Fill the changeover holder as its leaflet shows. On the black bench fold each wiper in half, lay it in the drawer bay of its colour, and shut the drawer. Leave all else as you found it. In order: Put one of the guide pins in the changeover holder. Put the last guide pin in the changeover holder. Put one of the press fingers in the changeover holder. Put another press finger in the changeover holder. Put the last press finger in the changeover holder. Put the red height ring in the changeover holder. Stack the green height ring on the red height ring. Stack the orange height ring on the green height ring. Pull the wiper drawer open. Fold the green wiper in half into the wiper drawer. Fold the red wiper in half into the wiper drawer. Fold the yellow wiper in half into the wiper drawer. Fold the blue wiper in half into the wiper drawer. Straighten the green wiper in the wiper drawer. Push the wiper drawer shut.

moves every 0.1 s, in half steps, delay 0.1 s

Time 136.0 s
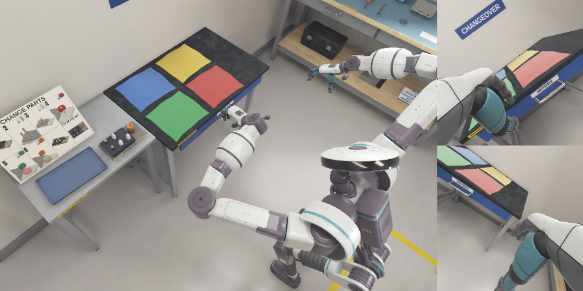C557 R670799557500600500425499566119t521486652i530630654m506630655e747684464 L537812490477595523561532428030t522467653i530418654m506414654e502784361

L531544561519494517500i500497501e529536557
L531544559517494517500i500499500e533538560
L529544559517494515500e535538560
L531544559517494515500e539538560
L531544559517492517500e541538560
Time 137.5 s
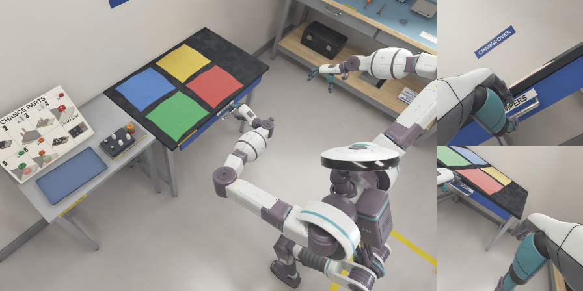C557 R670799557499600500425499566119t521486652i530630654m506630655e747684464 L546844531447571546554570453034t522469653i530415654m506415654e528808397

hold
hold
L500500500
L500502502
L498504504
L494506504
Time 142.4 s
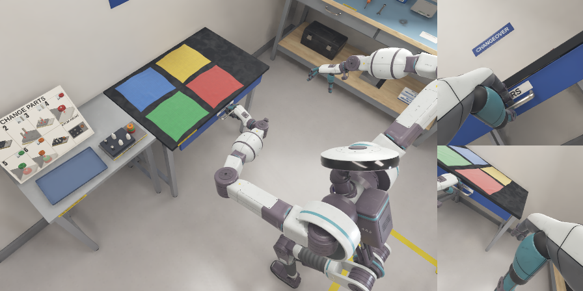C557 R670799557499600500425499566119t521486652i530630654m506630655e747684464 L541851536446570547553571454003t522452652i529429653m506428654e530811398

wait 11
L502494498
hold
hold
L504492496
L508494492
L515494487
L521494481
L527494475
L533492471
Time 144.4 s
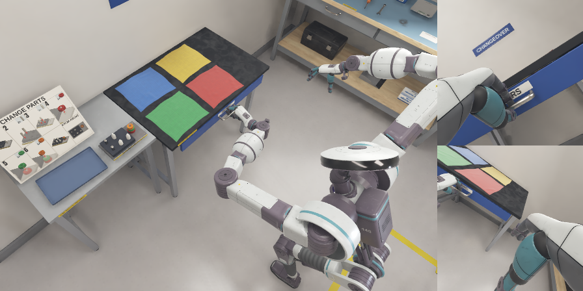C557 R670799558499600500425499566119t521486652i530630654m506630655e747684464 L543851534446570547553571454004t522452652i529429654m506428654e530812397

L535492470
L535494470
L535492470
L535492470
L535492470
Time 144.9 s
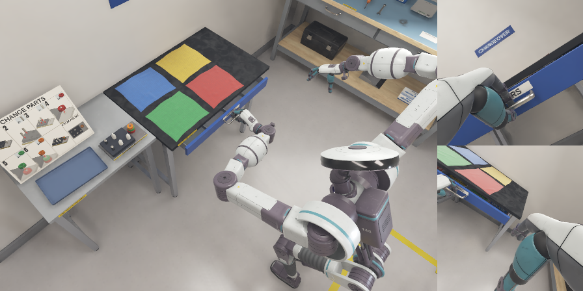C557 R670799557499600500425499566119t521486652i530630654m506630655e747684464 L551851527447570547553571454004t522452652i529429654m506428654e530815395

L535492470
L535492470
L533492469
L533492469
L533492469
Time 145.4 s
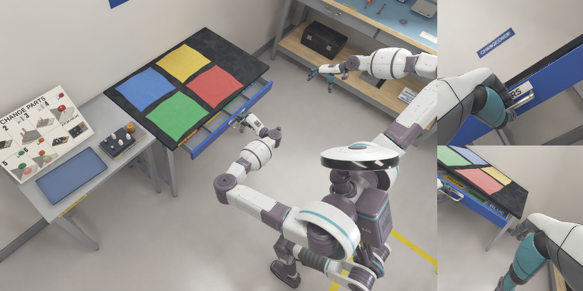C557 R670799558499600500425499566119t521486652i530630654m506630655e747684464 L559851520447570547553571454004t522453652i529429653m506428654e530819393

L535492470
L535492470
L535492470
L535492470
L535492470
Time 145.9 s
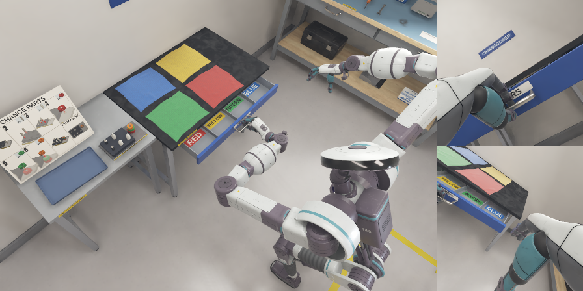C557 R670799558499600500425499566119t521486652i530630654m506630655e747684464 L567851513447570547553571454004t522453652i529429653m506428654e532822391

L535492468
L535492470
L533492469
L533492469
L535492470
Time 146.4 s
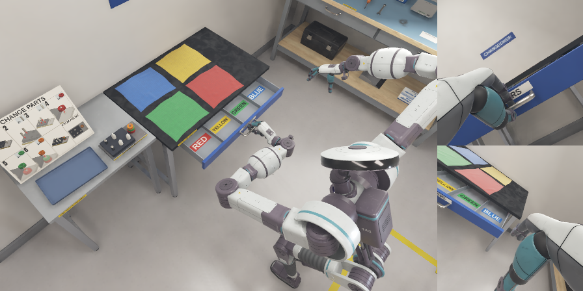C557 R670800558499600500425499566119t521486652i530630654m506630655e747684464 L576851506447570547553571454004t522453652i529429653m506429654e534826390

L533492469
L529492473
L525492479
L519492483
L513492489
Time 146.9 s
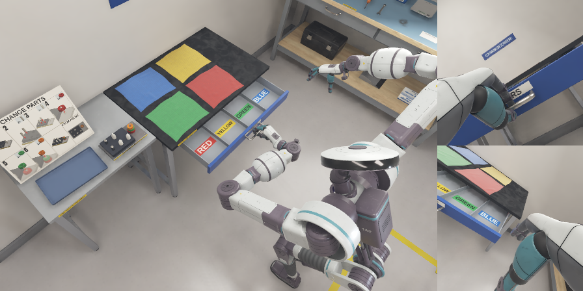C557 R670799558499600500425499566119t521486652i530630654m506630655e747684464 L583851499447570547553571454004t522453652i529429653m506429654e536830390

hold
hold
hold
L504494494
L508494492498500500500e504510496
L511496488498500498500e510520492
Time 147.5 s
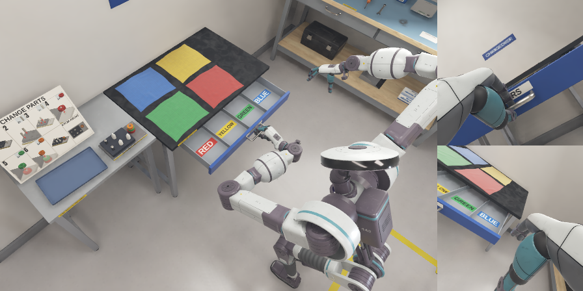C557 R670800558499600500425499566119t521486652i530630654m506630655e747684464 L584851498446570547553571454004t522453652i529429653m506429654e536831390

L511496488e513526489
L511494488500500498500e513526489
L511496488498500498500e513526489
L511496488e515524489
L511494488e515524489
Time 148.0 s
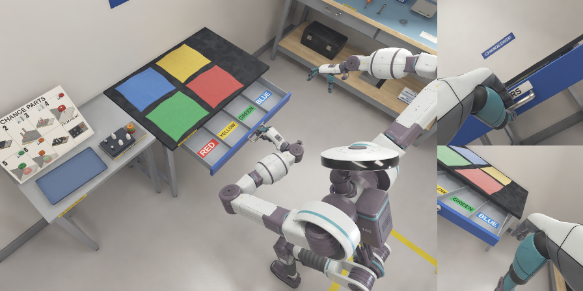C557 R670800558499600500425499566119t521486652i530630654m506630655e747684464 L587851496448572546554569453004t522453652i529429653m506429654e539837387

L511496488498500498500e515526489
L511496488e515526489
L511496488e517524489
L511496488e517524489
L511496488498500498500e517526489
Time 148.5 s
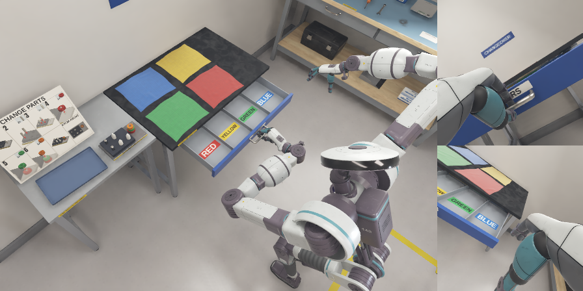C557 R670799558499600500425499566119t521486652i530630654m506630655e747684464 L589851494449573545555568452004t522453652i529429653m506429654e543843384

L509496488e519526489
L509496488498500498500e519524487
L511496488e519524487
L511496488498500498500e521524489
L511496486e521524489
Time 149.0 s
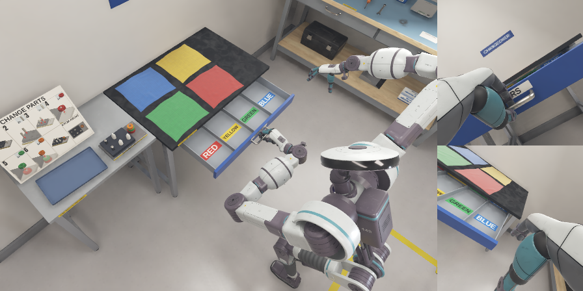C557 R670799558499600500425499566119t521486652i530630654m506630655e747684464 L591851492450575544556566451004t522453652i529429653m506429654e548850381

L509496488e521524487
L509496488498500498500e521524487
L509496488e523522489
L511496486e523522487
L511496486498500498500e523522487
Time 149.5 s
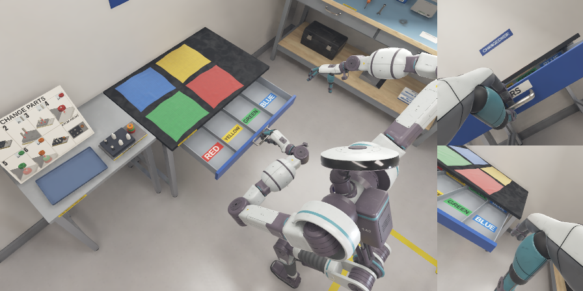C557 R670799558499600500425499566119t521486652i530630654m506630655e747684464 L594851490451576543557565450004t522453652i529429653m506429654e553856378

L511496486e523522487
L509496488e520520491
L509496488498500498500
L509496488
L511496486
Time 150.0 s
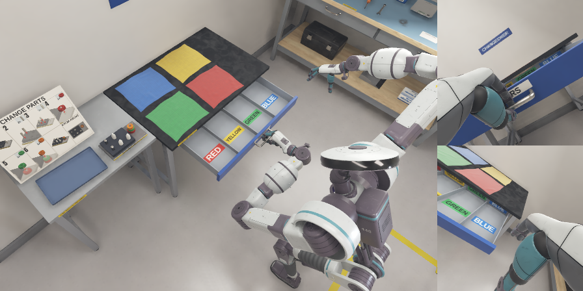C557 R670800558499600500425499566119t521486652i530630654m506630655e747685464 L596851488453578542558563449003t522453652i529429653m506429654e558861376

L511496486498500498500
L511496488e516512495
L509496488e525518489
L511496488498500498500e527520487
L511496486e522518491
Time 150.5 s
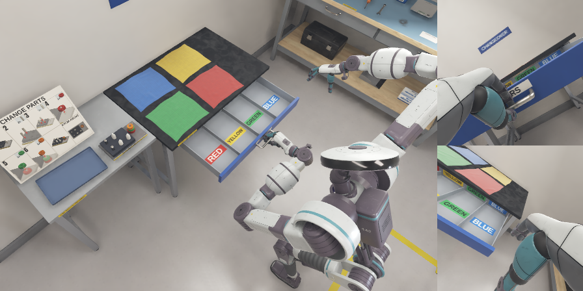C557 R670799558499600500425499566119t521486652i530630654m506630655e747684464 L598851486454579541559562448003t523453652i529429653m506429654e562863374

L511496486498500498500e516512495
L511496486e514508497
L509496488498500498500e518512493
L509496488e525516489
L509496488e529518487
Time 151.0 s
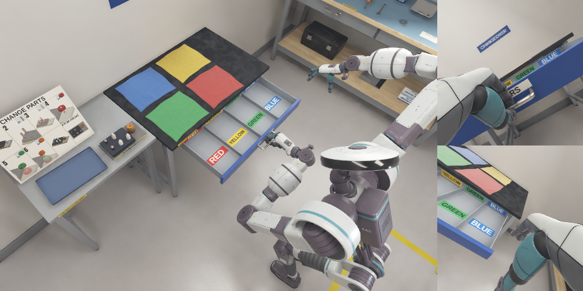C557 R670800558499600500425499566119t521486652i530630654m506630655e747684464 L601851484455580539560560447003t523453652i529429653m506429654e566867372

L511496488498500498500t501476490e525516489
L511496486
L511496486
L511496488498500498500
L511496488
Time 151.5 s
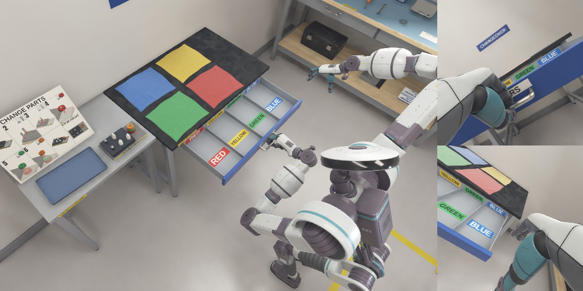C557 R670800558499600500425499566119t521486652i530630654m506630655e747684464 L603851482456581539561559446003t523452652i529429653m506429654e571870370

L511496486498500498500e520512493
L513496485498500498500e531518489
L500498498500500500500e496498502
L498496500
hold
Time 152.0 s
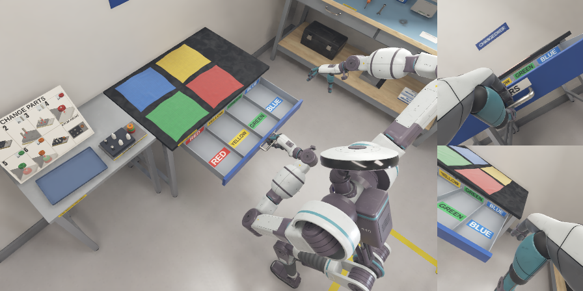C557 R670799558499600500425499566119t521486652i530630654m506630655e747684464 L603851482456582538561558446001t523451652i529429653m506429654e574871369

L502494496t502477490i500514495m500506497
hold
L502494496
L500498498
hold
hold
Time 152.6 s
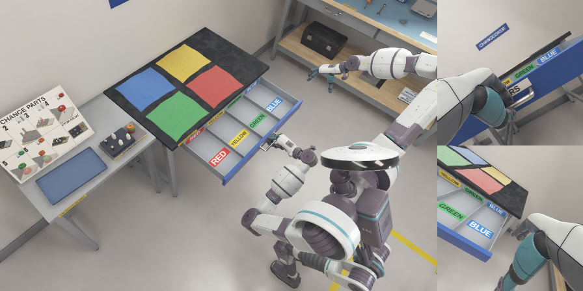C557 R670799557499600500425499566119t521486652i530630654m506630655e747684464 L603851482457582538561558446001t523451652i529429654m506429654e572871370

hold
L500500500
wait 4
Lt501489496i500507498m500503499
Lt500501500i500499500m500499500
hold
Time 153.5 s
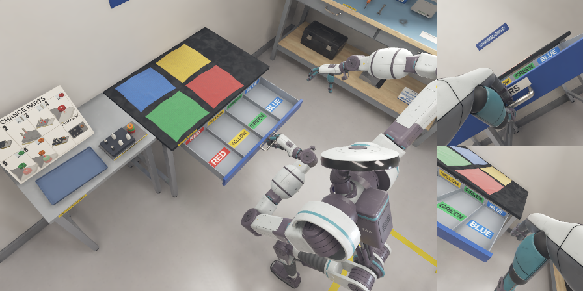C557 R670799557499600500425499566119t521486652i530630654m506630655e747684464 L603852482457582538561558446000t523450651i529430654m506429653e573871369

Lt500501500i500499500m500499500
Li500499500m500499500
Lt500500499i500499500m500498500
Lt500504500i500495500m500494500
Lt499512500i500490500m500491500
Lt499516501
Lt499511502i501494501m500495501
